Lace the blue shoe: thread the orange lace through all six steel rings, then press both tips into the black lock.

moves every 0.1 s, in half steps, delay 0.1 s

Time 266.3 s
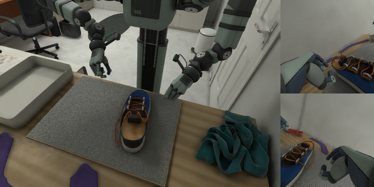C545 R470605378542584464471475408010t515524591i515555592m505536562r491533556e397554453 L524608351445582483538542582007t515474591i515446592m506463562r492466555e581520395

done
